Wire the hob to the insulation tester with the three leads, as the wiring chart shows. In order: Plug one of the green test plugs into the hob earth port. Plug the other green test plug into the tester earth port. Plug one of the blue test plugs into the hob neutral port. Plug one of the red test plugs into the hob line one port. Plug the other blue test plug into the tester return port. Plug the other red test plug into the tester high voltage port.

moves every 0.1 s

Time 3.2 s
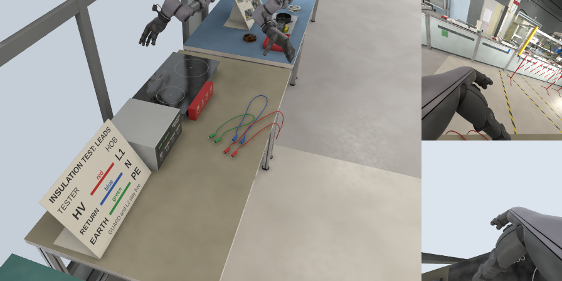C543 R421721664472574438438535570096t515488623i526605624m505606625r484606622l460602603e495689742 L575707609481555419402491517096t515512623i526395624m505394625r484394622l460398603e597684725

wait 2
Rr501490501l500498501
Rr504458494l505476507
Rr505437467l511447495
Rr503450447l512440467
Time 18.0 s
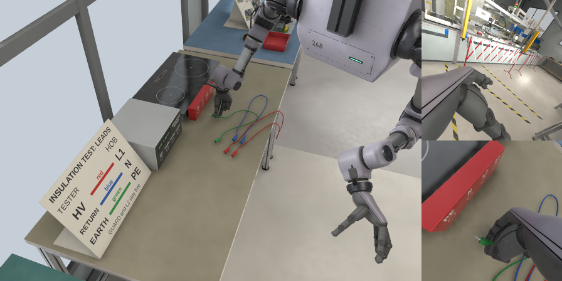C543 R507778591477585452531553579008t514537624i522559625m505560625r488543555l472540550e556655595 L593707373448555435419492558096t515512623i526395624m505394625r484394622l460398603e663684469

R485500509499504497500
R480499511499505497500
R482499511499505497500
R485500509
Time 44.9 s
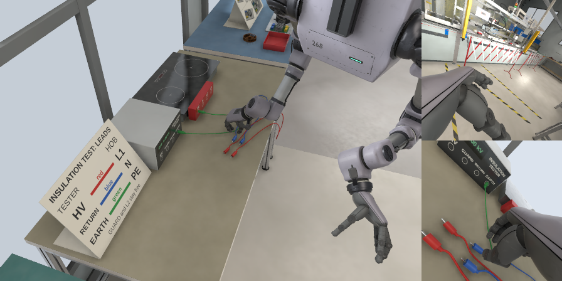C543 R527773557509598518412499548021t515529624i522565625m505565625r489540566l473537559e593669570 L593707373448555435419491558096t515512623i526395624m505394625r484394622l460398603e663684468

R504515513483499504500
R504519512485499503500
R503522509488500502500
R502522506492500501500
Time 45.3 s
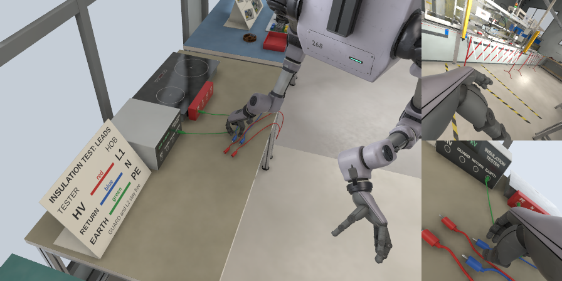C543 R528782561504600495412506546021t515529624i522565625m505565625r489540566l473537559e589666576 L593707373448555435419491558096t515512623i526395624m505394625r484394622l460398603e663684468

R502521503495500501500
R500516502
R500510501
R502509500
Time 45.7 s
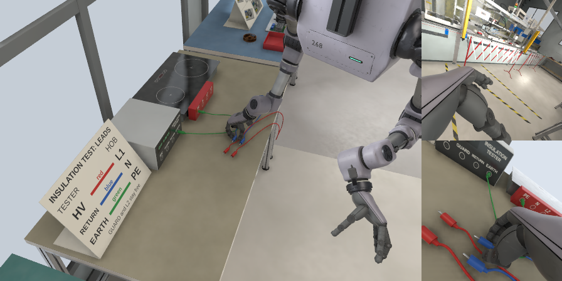C543 R528786562503600492411506546021t515526624i522563624m505562624r489540566l473537559e586668575 L593707373448555435419491558096t515512623i526395624m505394625r484394622l460398603e663684468

Ri500503501m500504502
Rt500503500i500504502
Rt500504500m500505503
Ri500505502m500506503
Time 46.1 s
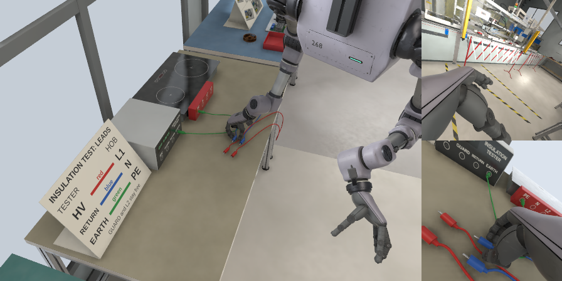C543 R528786562503600492411506546021t515526625i522563625m505562624r489540566l473537559e586668576 L593707373448555435419491558096t515512623i526395624m505394625r484394622l460398603e663684469

hold
Rt500505500i501506502m500507503
Rm500508503
Rt500505499i501507502
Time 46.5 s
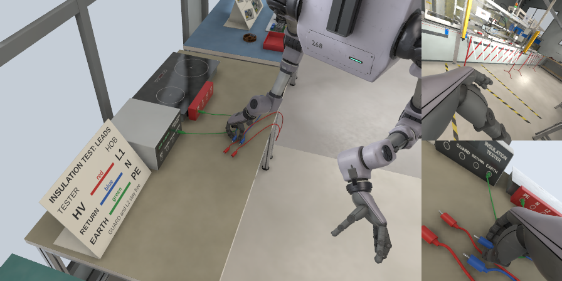C543 R528786562503600492411506546021t515527625i522563625m505563624r489540566l473537559e586668576 L593707373448555435419491558096t515512623i526395624m505394625r484394622l460398603e663684469

R502509499t500503499i500500501m500500502
R501509498t500502499i500497500m500497501
Ri500496500
Rt500503500i500497501m500497501
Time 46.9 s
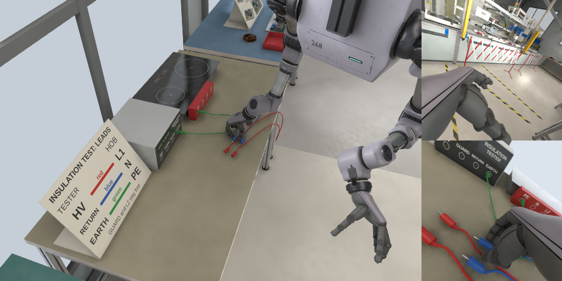C543 R528786562503600492411506546020t515525625i522561625m505560624r489540566l473537559e586669575 L593707373448555435419491558096t515512623i526395624m505394625r484394622l460398603e663684469

Rt500503500i500497501m500497501
Ri500496501m500497501
R504509497i500495500m500496501
Ri499494499m500496500
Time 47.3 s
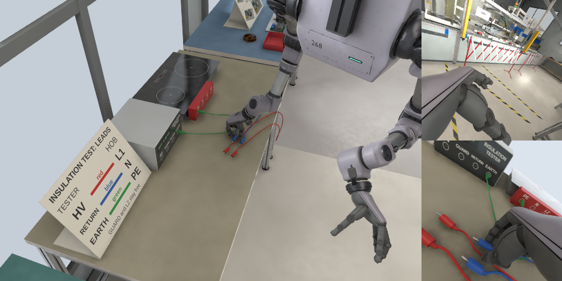C543 R527785562502600493411506546018t514523625i521558626m505555625r489540566l473537559e586668576 L593707373447555435419491558096t515512623i526395624m505394625r484394622l460398603e663684468

Ri499493499m500495500
Ri499493499m500495500
R504504498500502499500i500496500m500496501
R503496499499504498500i500497500m500496501
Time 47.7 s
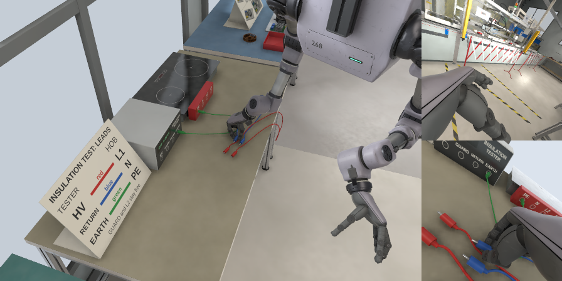C543 R528786562503600492412507547010t514526625i521552625m505549625r489540566l473537559e586668575 L593707373448555435419491558096t515512623i526395624m505394625r484394622l460398603e663684468

R501488502499508498500t501510498i500497499m500498499
R498481507499511497500t502520495i499491497m500493496r500500497l500500498
R497480512498514496500t502524493i499489495m500491494
R496482515497516496500t503526492i499487495m500489494r500500497l500500497
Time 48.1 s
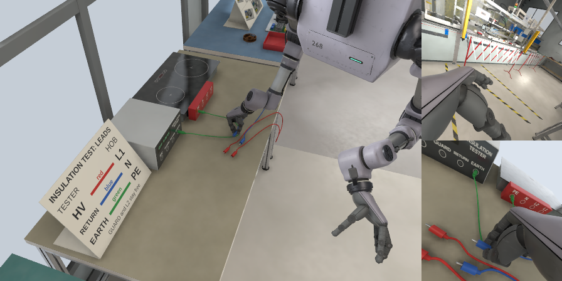C543 R528778565507599488422513561006t514529625i521551626m505549625r489540563l473537557e588664579 L593706373448555435419491558096t515512623i526395624m505394625r484394622l460398603e663684468

R496486517496518495500t503527491i499486494m500488493r500500497
R496489518496518495500t503529490i499484494m500487493l500500498
R495492519496518496500t503530489i499483493m500486492r500500497l500500498
R495493520496518496500r500501497l500500498
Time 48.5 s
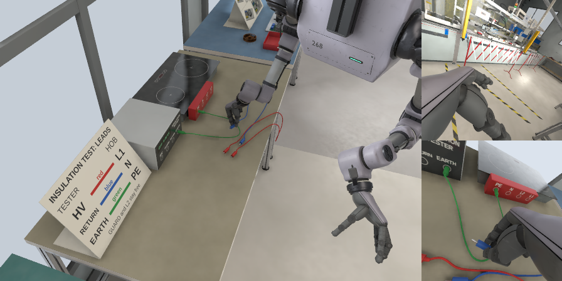C543 R526774572509597479442522578005t514530625i521551626m505549626r489540560l473537555e584659586 L593706373448555435419491558096t515512623i526395624m505394625r484394622l460398603e663684468

R495495521496518496500t504531488i499482492m500485491l500501498
R494496522495518497500r500501497l500501498
R494498523495518497500
R493498523495518497500
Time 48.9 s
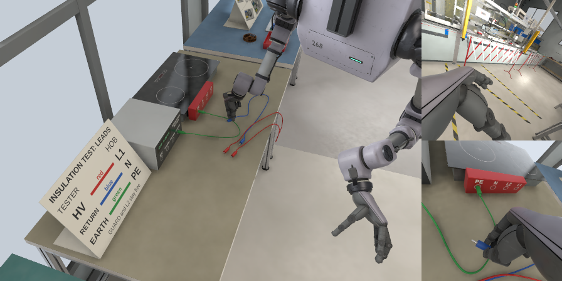C543 R524772580507595471462530588005t514529625i521550626m505548626r488541557l473538553e576654592 L593706373448555435419491558096t515512623i526395624m505394625r484394622l460398603e663684468

R494500523495518498500t504532488m500485492r500501499l500501499
R493501524494517498500
R493502525494518498500
R492502525494518499500r500501500l500501499
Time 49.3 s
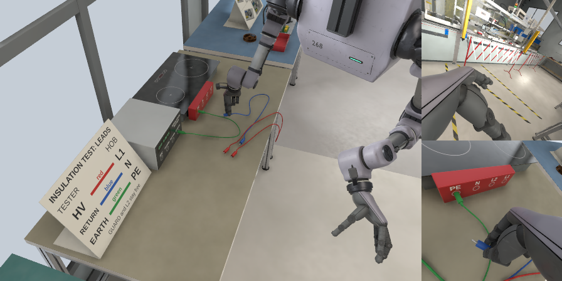C543 R521772590501592462487538592005t514529625i521550626m505548626r488542556l472539552e567650597 L593706373448555435419491558096t515512623i526395624m505394625r484394622l460398603e663684468

R492503525494518499500
R491505525494518500500
R489506525495518500500
R489507524495517500500
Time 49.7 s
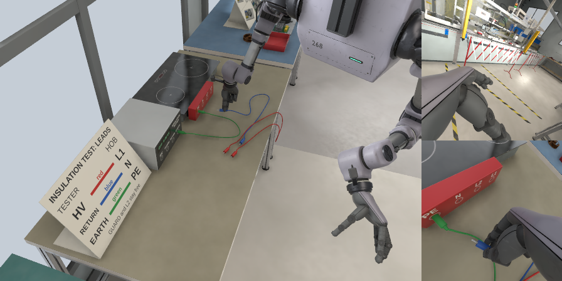C543 R516774601488588454514547587005t514529625i521550626m505548626r488543556l472540551e561649599 L593706373448555435419492558096t515512623i526395624m505394625r484394622l460398603e663684468

R488507521495515501500
R489506517496513501500
R491506512497511501500
R492505508498508500500
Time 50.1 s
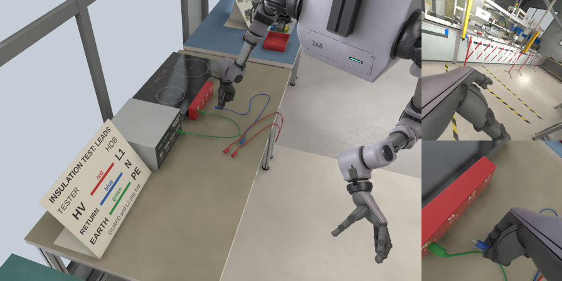C543 R512777607479585452527552581005t514529625i521550626m505548626r488543556l472540551e555651597 L593707373448555435419491558096t515512623i526395624m505394625r484394622l460398603e663684468

R495504505499505500500
R497502502
hold
hold
hold
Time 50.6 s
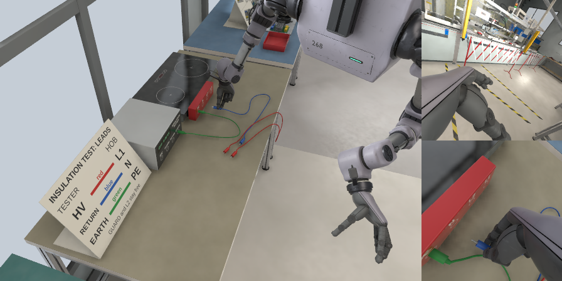C543 R510778608477585452530553579005t514529625i521550626m505548626r488543556l472540551e554653596 L593707373448555435419492558096t515512623i526395624m505394625r484394622l460398603e663684468

R493501506500502498500
R486502511499504497500
R481501511499504498500
R484501509499502498500
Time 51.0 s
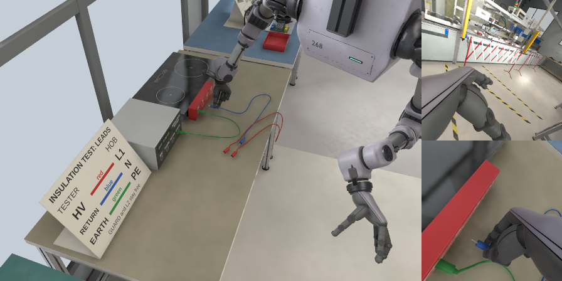C543 R506778611477585452534553577005t514529625i521550626m505548626r488543556l472540551e548654595 L593707373448555435419491558096t515512623i526395624m505394625r484394622l460398603e663684468

R487501506
R488500505
R489500504
R489499504
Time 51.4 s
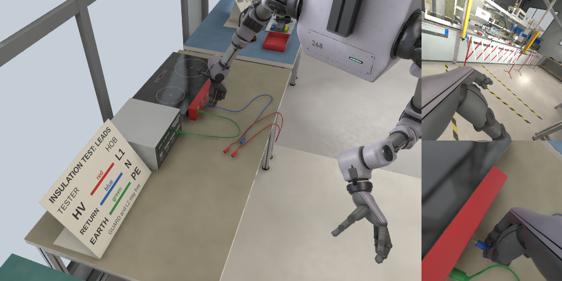C543 R501779614478585452536553577005t514529625i521550626m505548626r488543556l472540551e544656593 L593707373448555435419492558096t515512623i526395624m505394625r484394622l460398603e663684468

R489499503
R491499503502500500500
R490498500508500498500
R491496499514500496500
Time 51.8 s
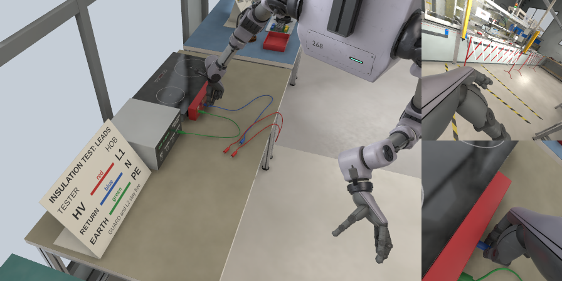C543 R498778615479587456537549579005t513529625i521550626m505548626r488543556l472540551e542657592 L593707373448555435419492558096t515512623i526395624m505394625r484394622l460398603e663684468

R491496497517500495500
R490496497518500495500
R489497496519500494500
R488497496519500494500
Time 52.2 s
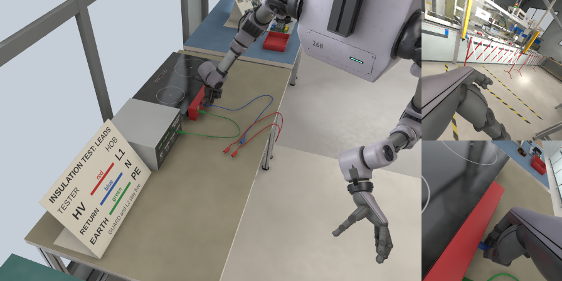C543 R497778615489597479541524588005t513529625i521550626m505549627r488543556l472540551e543661589 L593707373448555435419492558096t515512623i526395624m505394625r484394622l460398603e663684469

R488497497519499495500
R488497497516499496500
R488498499504500501500
R489498502492500505500
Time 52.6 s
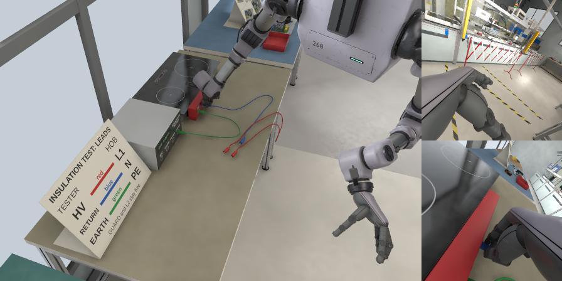C543 R496777614495600497541505591004t513530625i521551626m505549627r488543556l472540551e542667583 L593706373448555435419492558096t515512623i526395624m505394625r484394622l460398603e663684469

R492498503491499505500t505529489i499484493m500486491
hold
hold
Rt505531488i499483492m500485491
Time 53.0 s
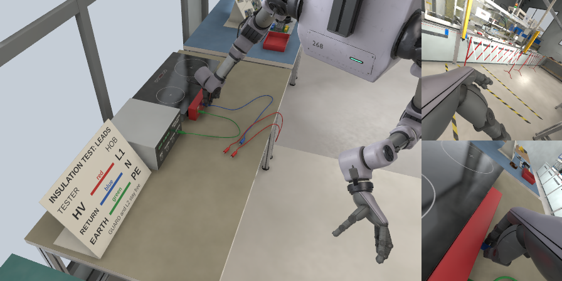C543 R496777615492599489541513590004t513530625i521550626m505549626r488543556l472540551e543664586 L593707373448555435419492558096t515512623i526395624m505394625r484394622l460398603e663684468

R492499500t505531489
R496499500500500501500t504524492i499491496m500492494r500499502l500499502
R499500500t503510497i500504499m500506498r500497506l500499504
R500500501t502500499i501513500m500514500r500499507l501497506
R500500501500500500500t502498499i501513500m500515500r500499506l501498506
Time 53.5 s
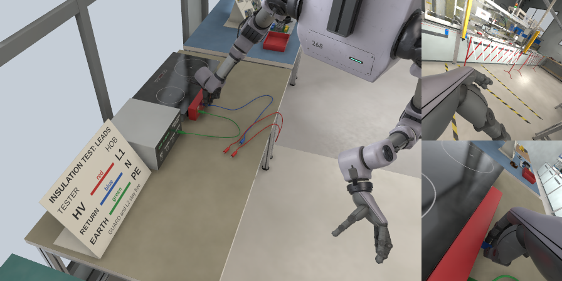C543 R496777614491599489541514590007t514531624i521554626m505553625r488541560l473539554e543664586 L593706373448555435419492558096t515512623i526395624m505394625r484394622l460398603e663684469

Rt502497500i501512500m500513500r500499505l500499505
R501499500i500505500m500505499
R504491498500498500500i500501500m500501500
R509484494501496500500i500499500m500499500
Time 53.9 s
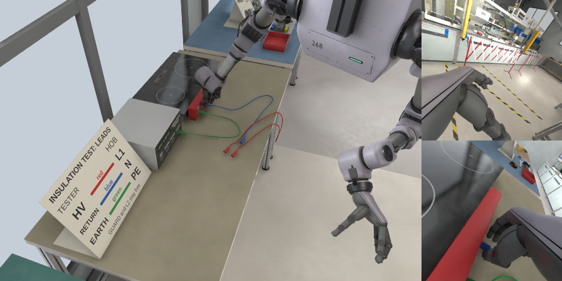C543 R496776614492599489540514591024t516528624i522566626m505566625r489540566l473537560e544662588 L593706373448555435419492558096t515512623i526395624m505394625r484394622l460398603e663684468

R516481484502491501500t500501500
R521485473503486501500m500499500
R522489467504483502500
R519492465504482503500t499500500
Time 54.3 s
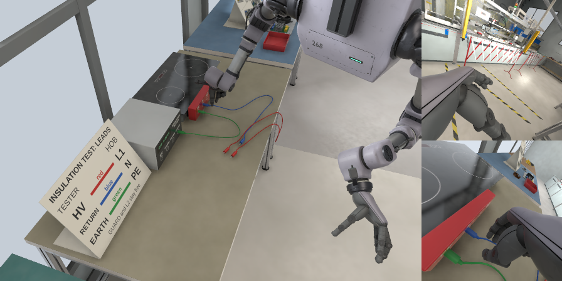C543 R504769605492599492523510597022t516528624i522566625m505565625r489540566l473537560e553656594 L593707373448555435419492558096t515512623i526395624m505394625r484394622l460398603e663684468

R517494463503481503500
R515496463503481503500
R513497464503481503500
R513498463503480504500
